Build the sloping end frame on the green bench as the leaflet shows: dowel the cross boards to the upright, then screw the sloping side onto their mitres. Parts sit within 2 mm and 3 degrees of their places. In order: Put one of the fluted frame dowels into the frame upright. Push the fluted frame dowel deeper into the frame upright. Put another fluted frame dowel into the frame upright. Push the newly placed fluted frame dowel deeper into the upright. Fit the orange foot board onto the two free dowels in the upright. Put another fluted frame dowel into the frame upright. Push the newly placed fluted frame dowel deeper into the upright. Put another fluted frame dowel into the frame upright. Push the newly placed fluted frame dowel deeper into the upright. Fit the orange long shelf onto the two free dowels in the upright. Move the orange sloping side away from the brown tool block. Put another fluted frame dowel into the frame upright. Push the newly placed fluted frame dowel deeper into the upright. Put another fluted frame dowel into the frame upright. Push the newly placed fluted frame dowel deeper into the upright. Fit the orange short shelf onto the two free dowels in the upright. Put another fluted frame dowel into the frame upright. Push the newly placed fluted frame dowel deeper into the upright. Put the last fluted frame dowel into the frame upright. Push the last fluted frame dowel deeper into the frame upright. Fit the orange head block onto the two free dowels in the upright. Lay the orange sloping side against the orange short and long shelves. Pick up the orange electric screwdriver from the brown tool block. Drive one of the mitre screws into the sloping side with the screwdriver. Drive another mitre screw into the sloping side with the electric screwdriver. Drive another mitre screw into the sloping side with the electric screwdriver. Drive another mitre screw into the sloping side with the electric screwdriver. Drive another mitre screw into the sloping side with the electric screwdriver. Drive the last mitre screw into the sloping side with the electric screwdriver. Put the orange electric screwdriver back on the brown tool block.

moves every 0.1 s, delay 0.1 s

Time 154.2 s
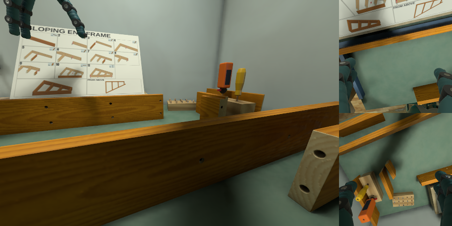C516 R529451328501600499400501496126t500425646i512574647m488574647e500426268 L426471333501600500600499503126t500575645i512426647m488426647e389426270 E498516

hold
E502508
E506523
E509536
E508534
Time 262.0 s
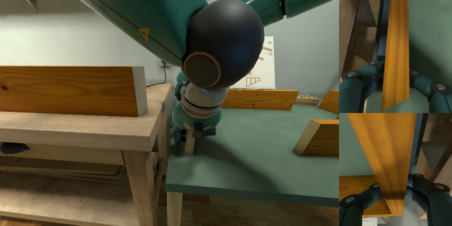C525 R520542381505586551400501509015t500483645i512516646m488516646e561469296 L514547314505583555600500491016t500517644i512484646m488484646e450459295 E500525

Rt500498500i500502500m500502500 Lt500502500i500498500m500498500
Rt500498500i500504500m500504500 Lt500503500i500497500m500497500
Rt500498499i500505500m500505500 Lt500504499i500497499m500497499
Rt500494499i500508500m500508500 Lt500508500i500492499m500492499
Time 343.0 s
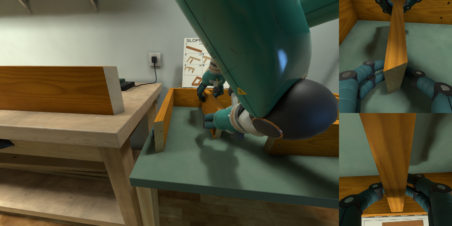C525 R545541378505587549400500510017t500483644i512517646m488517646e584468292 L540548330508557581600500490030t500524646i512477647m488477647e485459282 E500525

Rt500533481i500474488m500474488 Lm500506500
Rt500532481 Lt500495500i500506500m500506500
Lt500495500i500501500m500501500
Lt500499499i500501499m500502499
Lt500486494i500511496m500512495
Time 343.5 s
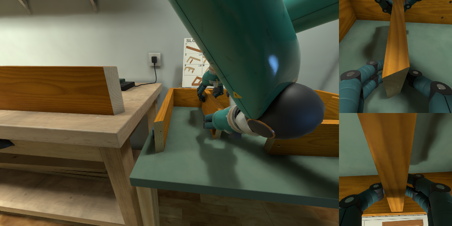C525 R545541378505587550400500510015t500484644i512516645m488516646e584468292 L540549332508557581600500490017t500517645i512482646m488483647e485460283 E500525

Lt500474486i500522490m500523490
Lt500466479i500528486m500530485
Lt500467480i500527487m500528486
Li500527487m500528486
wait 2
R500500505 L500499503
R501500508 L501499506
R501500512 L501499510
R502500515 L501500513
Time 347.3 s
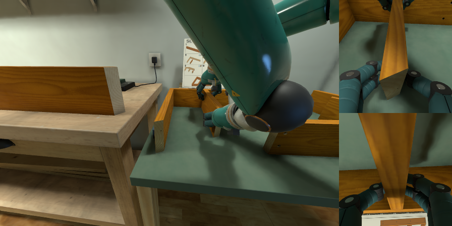C525 R546541385505587550400500510015t500484644i512516645m488516646e579471293 L541549334508558581600500490015t500515644i512483646m488483646e485461283 E500525

Rt500498500i500502500m500502500 Lt500502500i500498500m500498500
Rt500497500i500503500m500503500 Lt500502500i500497500m500497500
Rt500497500i500504500m500504500 Lt500503500i500496500m500497500
Rt500493500i500506500m500506500 Lt500508500i500493500m500494500
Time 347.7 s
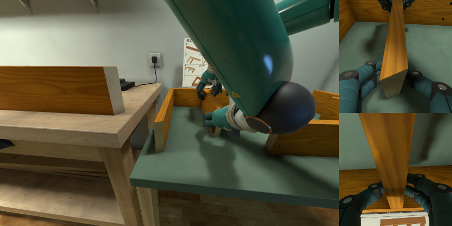C525 R546541385505586550400500510021t500481644i512519646m488519646e579471293 L541549334508557582600500490021t500518644i512480646m488480646e485461283 E500525

Ri500506500m500506500 Lt500508501i500495500
Rt500495501 Li500497500
Lt500503501
R500500500i500501501
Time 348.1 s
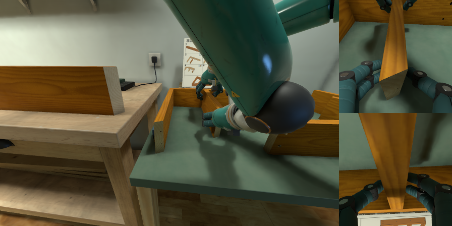C525 R546541385505586550400500510033t500474645i512525646m488525646e579471293 L541549334508557582600500490034t500525645i512474646m488475647e484461283 E500525

hold
hold
R499490495 L499493491
R499480488t500496500i500504500m500504501 L498486480
R499466481 L497478469e503473495
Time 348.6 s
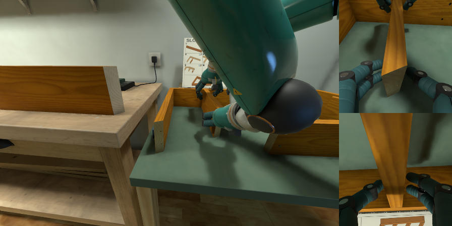C525 R546539383505586550400500510036t500473645i512526647m488526646e580470293 L541547332508557581599500490035t500526645i512474646m488474647e484460283 E500525

R500462476500499500500m500504500 L495475463500499500500
R512468474498494498500 L488475466499495497500
R526480473495488496500e535479482 L479478475498491494500
R537489473493484495500e538484478 L470475489498486491500
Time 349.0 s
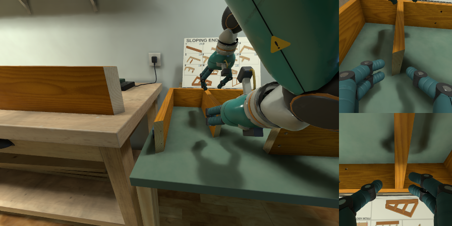C525 R549525373504587549400503504043t500469645i512530647m488530646e591459289 L537536318507558581600497494036t500527645i512474646m488474647e484449281 E500525

R542493473493481495500e538489476 L463470500498483488500
R543494473493481495500 L460467505497481487500
R543495473493481494500 L459467506497480487500
R543494473493480494500 L460467506497480487500
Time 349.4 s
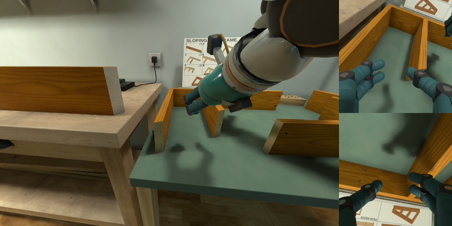C525 R566522361499591541403509476044t500469645i512530647m488530646e607454278 L521524317497560580596480519036t500527645i512474646m488474647e472439284 E500525

R543494473493480494500 L460467506497481487500e457476502
R543494473493481494500 L459467506497481487500e457476498
R543495473493481494500 L459467505497480487500
R542496473493480494500 L460466505497480487500
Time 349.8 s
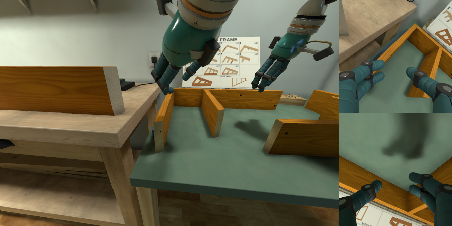C525 R585520349497595531415514448044t500469645i512530647m488530646e619451267 L503509319487565575581464546036t500527645i512474646m488474647e453429285 E500525

R542498473493480494500 L459468506497481487500
R542499473493481494500 L458470506497482486500
R542501473493481494500 L455473507497483486500e446488484
R542502473493481493500 L453477507497485485500e442493480
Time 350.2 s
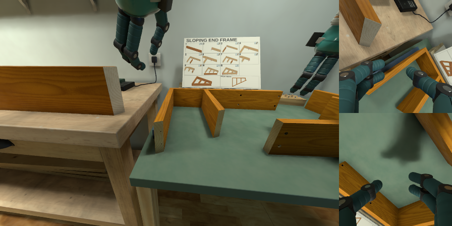C525 R603519337498598520435514425044t500469645i512530647m488530646e627450256 L485496321482572567556452567036t500527645i512474646m488474647e432422282 E500525

R542503472493481493500 L451481508497486484500e439500477
R541503472492481493500 L450483508496487484500e440504472
R541504472492481494500 L450483508496487484500e443507469
R542506472493482494500 L450484508496487484500e447511467
